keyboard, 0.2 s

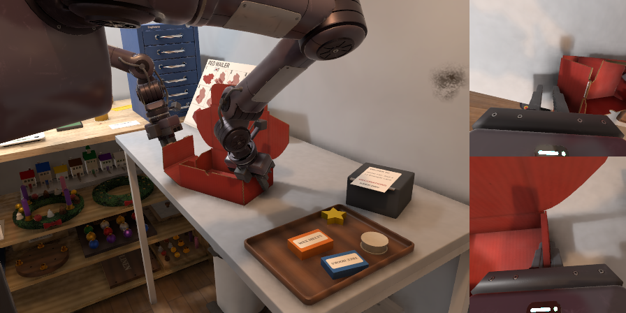R 50 419 866, 33 83 44, 81 0 -59, 9. L -204 394 1028, 26 95 -18, 77 -32 -54, 20. Base. Camera 441, -2 36 93, 100 5 0

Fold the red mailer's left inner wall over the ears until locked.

R> x2 L> d11 r24 s8 i5 j5 z33
